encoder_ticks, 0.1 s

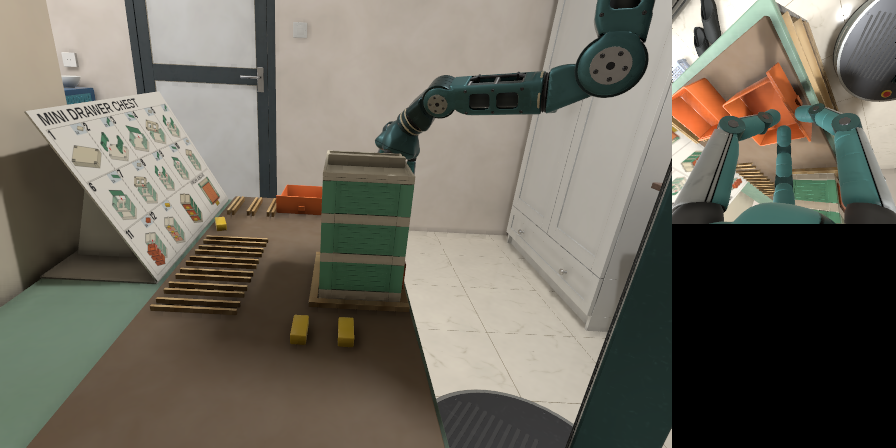R joints -9 -11 94 -21 -37 -134, 415 48 81, 20 17 -97, -92 36 -13, 18, tips 0 -14 153, 21 12 152, -12 7 152. Torso joints 837. Base. Camera -42 783 345, 57 -73 -38, -77 -63 5
1946,1925,3119,1809,1621,520,18,0,-14,153,21,12,152,-12,7,152,837,0,0,2048

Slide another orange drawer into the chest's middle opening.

1945,1934,3072,1790,1655,545,19,0,-14,153,21,12,151,-13,7,152,837,0,0,2048
